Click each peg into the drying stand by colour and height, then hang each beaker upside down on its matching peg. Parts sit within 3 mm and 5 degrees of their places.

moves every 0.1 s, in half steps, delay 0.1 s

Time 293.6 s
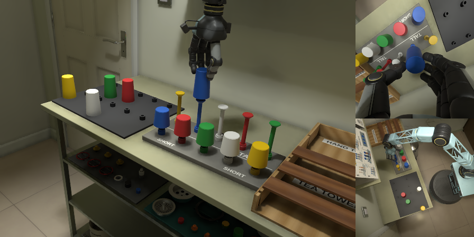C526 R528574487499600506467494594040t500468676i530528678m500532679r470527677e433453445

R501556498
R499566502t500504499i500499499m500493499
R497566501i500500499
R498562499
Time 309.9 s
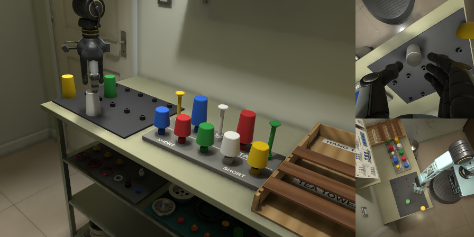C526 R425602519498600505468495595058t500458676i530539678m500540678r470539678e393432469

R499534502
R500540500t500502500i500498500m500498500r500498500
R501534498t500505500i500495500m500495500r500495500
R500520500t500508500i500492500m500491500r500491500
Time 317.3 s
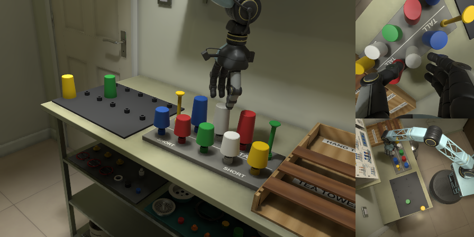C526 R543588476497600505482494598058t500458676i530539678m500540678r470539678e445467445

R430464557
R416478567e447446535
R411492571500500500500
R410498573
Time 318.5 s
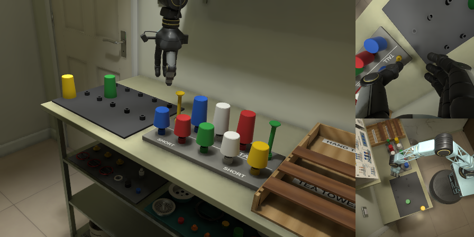C526 R493589516497600505481495598058t500458676i530539678m500540678r470539678e420447463

R411518571
R413518572
R412516569e457494544
R411514571501498498500
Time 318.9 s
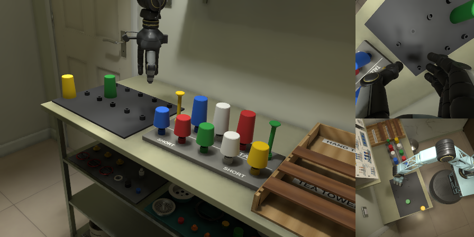C526 R473593533498600505482495598058t500458676i530539678m500540678r470539678e411445474

R411514571
R411514571
R414516571
R413516572
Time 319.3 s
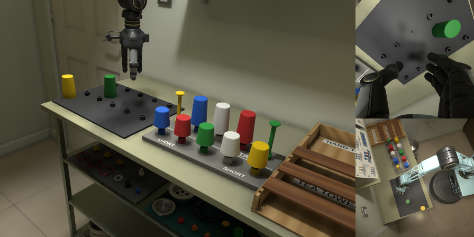C526 R456596546499600505481495598058t500458676i530539678m500540678r470539678e404444480

R412518569500500500500
R418518564
R432516554
R447514542
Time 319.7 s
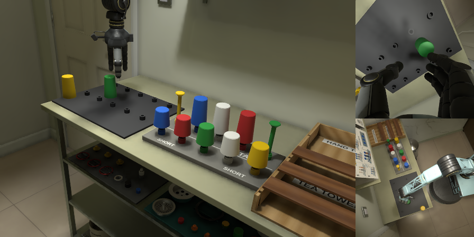C526 R438600561499600505481495598058t500458676i530539678m500540678r470539678e395446491

R464510529
R479506517
R491502506
R497500501
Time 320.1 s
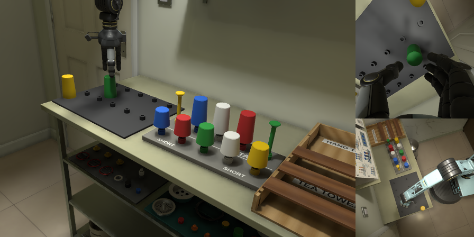C526 R432601565499600505481495598058t500458676i530539678m500540678r470539678e393448494

hold
hold
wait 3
R500510500
R500520500
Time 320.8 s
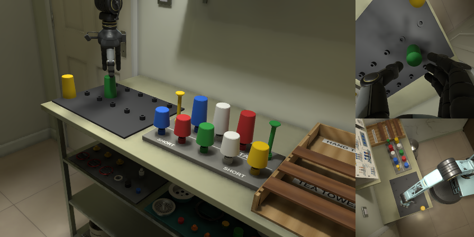C526 R432601565499600505481495598058t500458676i530539678m500540678r470539678e393447494

R500534500
R500540500t500502500i500498500m500498500r500498500
R500532500t500505500i500495500m500495500r500495500
R500518500t500509500i500492500m500491500r500495500
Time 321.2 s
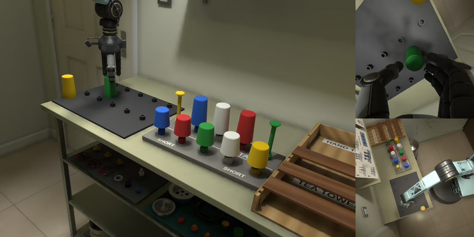C526 R432609565499600505481495598055t500460676i530537678m500538678r470537678e395452497

R500506500t500505500i500495500m500495500r500495500
R500502500t500505500i500495500m500495500r500495500
Rt500505500i500496500m500496500r500495500
Rt500506498i500498499m500497499r500498499
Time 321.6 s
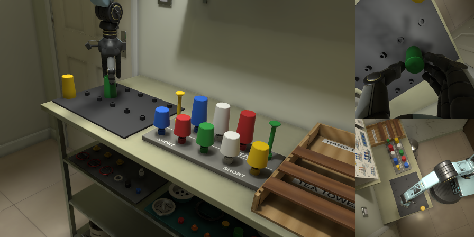C526 R432610565499600505481495598043t500466676i530530678m500532678r470531678e396452498

Rt500511497i500496499m500494499r500496499
Rt500515495i500494498m500491497r500495498
R500498500t500513496i500495499m500490497
R500488500t500513497i500494499m500486497r500495499
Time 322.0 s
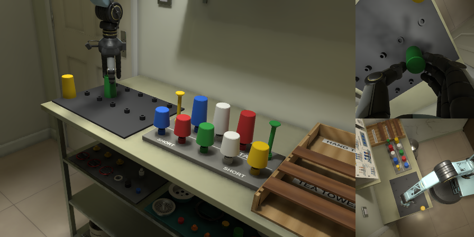C526 R432610565499600505481495598040t500470675i530528677m500534678r470526676e396452498

R502476497
R512454489m500485497
R526438479t500511497
R547426464500502500500t500509498i500496499m500489498r500501501
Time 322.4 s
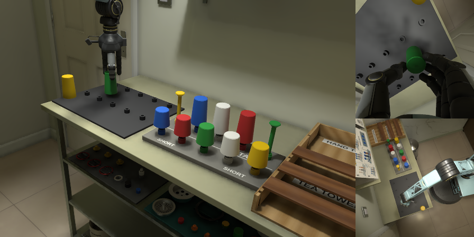C526 R435602563499600505481495598040t500470675i530527677m500533679r470523676e394447493

R563426450500504500500t500507498i500497499m500490498r500502501
R574430441500508500500t500506499i500498500m500491498r500503501e505468448
R579438437499510502500t500505499
R583446434499510502500t500504499i500498500m500492498r500502500
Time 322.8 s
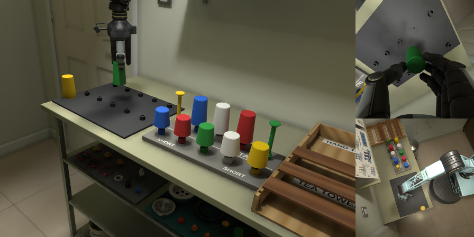C526 R449587552499600505485494599040t500469676i530528678m500533679r470526677e396440482

R587454432498512499500t500504499r500502500
R588460431498514499500i500499500m500493499
R588464431500514500500m500491498
R590470427500514500500
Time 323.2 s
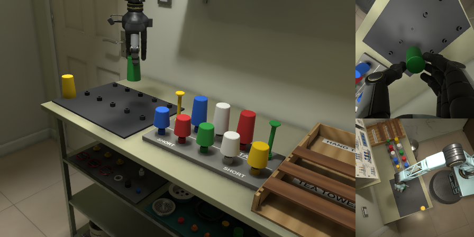C526 R464579540500600505493495600041t500469676i530528678m500533679r470527677e399438475

R591474426500516500500t500505499i500498499
R590478427498516499500
R591480430498516499500m500491498
R592484428500516500500t500506498i500499500
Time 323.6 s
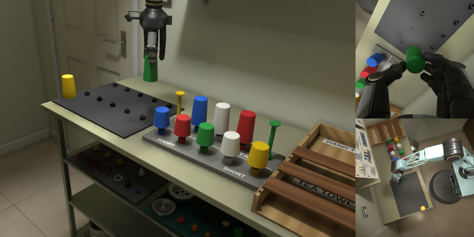C526 R483574525500600505504495600041t500468676i530527677m500533678r470528677e404438468

R593484427500518500500
R591486426500518500500
R590488427500518500500m500491498r500499500
R593490427498518499500t500507498i500498499m500490498
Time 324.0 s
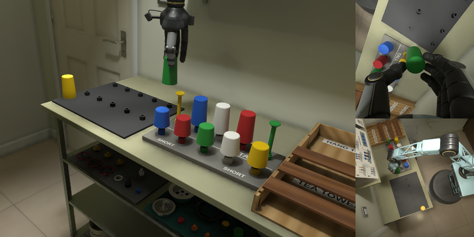C526 R504571508500600505518495598040t500468676i530527678m500533678r470527677e415442461

R594490425498518499500t500508498
R591492426500518500500i500497499r500499500e545530486
R591494426501518498500i500498500
R591496426501518498500
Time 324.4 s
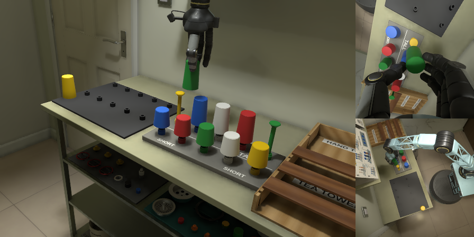C526 R521569494500600505529495595040t500469676i530527677m500532678r470526677e422447459

R591496426499516497500
R593496427498516499500
R592496428500516500500
R592498428500516500500t500506499
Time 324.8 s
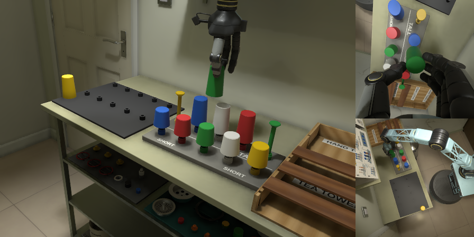C526 R543568477501600504542495591040t500469676i530527678m500533678r470526677e436458453

R592500424501514498500
R591502426499514497500r500501500
R591504426499514497500i500499499m500491498
R590506427498512499500m500493498
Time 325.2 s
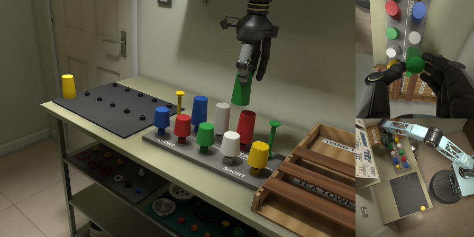C526 R562568462502600504551495586040t500468676i530527677m500532678r470527677e449472446

R586510429500510500500t500506499
R574514441501506498500i500499500m500492498
R559516453501504498500m500491498
R540512468
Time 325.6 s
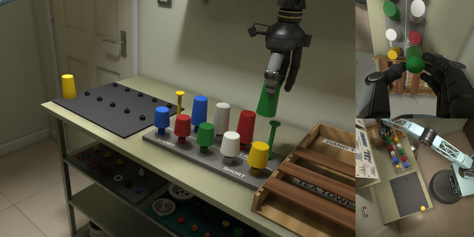C526 R577571449502600504555495583040t500468676i530527677m500532678r470527677e461493438

R524510482
R512504493
hold
Rm500492498
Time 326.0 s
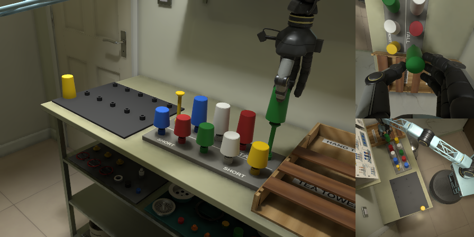C526 R581572446502600504556495583040t500468676i530527677m500532678r470527677e464501436

hold
Rt500505498
Rt500505499
hold
Rt500506498
Rt500507498
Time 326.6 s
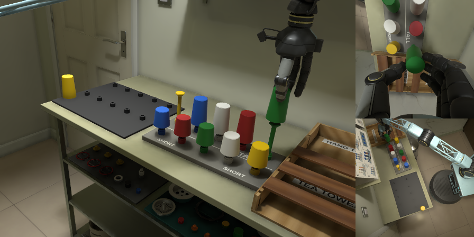C526 R581572446502600504556495583041t500468676i530527677m500532678r470527677e464500436

hold
R500500500m500491498
R501508498
R504522498501500498500
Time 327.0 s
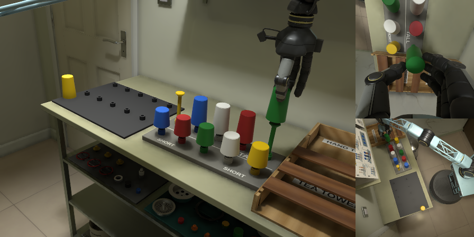C526 R581572446502600504556495583040t500468676i530527677m500532678r470527677e464501436

R504542498
R501554498
R500562500
R499564502
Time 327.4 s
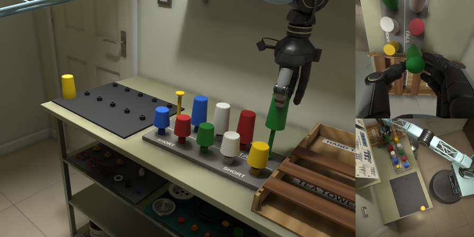C526 R581581446503600505555495583040t500468676i530527677m500532678r470527677e464503436

R499564502
R499562502
R500548500
R500534500t500505499m500493499
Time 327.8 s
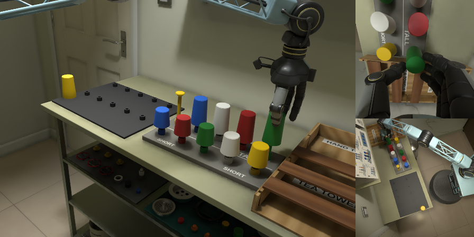C526 R581594446503600505556495583040t500468676i530527677m500532678r470527677e465507436

R500518500t500502500m500498500
R499510502t500499500i500501500m500501500
R500504500r500501500
Rt500499500i500502500m500501500r500502500
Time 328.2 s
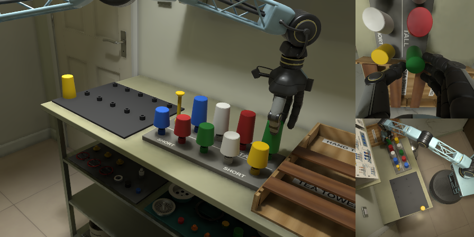C526 R581598446503600505556494583042t500467676i530527677m500533679r470527677e466508436

Rt500499500r500502500
Rt500497500i500504500m500503500r500504500
Rt500493499i500508500m500507499r500508500
Rt500492500i500509501m500508500r500509501
Ri500507501m500504500r500507501
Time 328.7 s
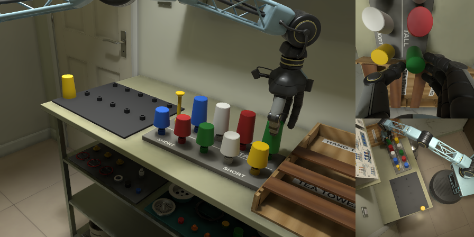C526 R581598446503600505555494583049t500464676i530532677m500537678r470532677e466508436

Rt500497500m500500499
R499498502i500502500m500498500r500502500
R499490502m500499500
R499476502r500501500
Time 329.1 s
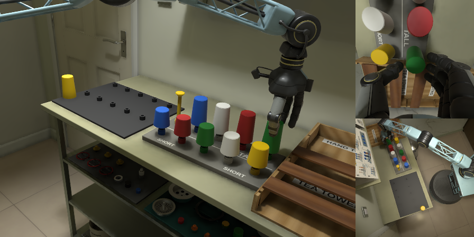C526 R581598446503600505556494583057t500459676i530539678m500540678r470539678e465507436

R493458503
R485446509e484452514
R463444521e472420529
R443452532500498500500e457398537
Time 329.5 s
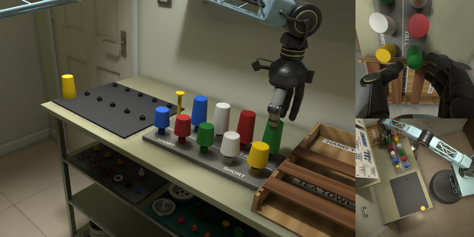C526 R579590447503600505556494583057t500459676i530539678m500540678r470539678e462497439

R425460542500494500500
R412470548499492502500
R404480557499490502500
R401486557499488502500
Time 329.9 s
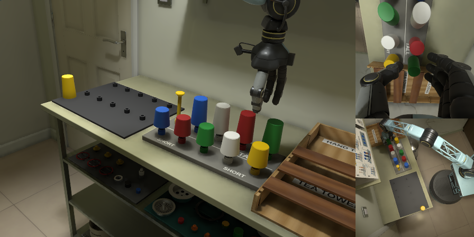C526 R566583455503600505553494585057t500459676i530539678m500540678r470539678e453479445

R398490558499486502500
R398494558501486503500
R400500559501486503500
R400502559499486502500
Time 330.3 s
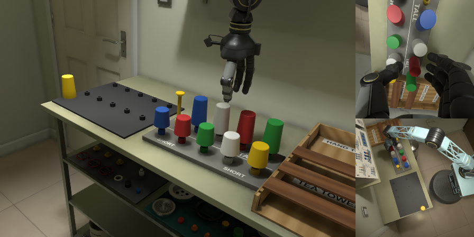C526 R542581469503600505544494590057t500458676i530539678m500540678r470539678e437458451

R398506558499484502500
R398508558499484502500e444454524
R401512557501484503500e449460524
R402514560501482503500e450464522
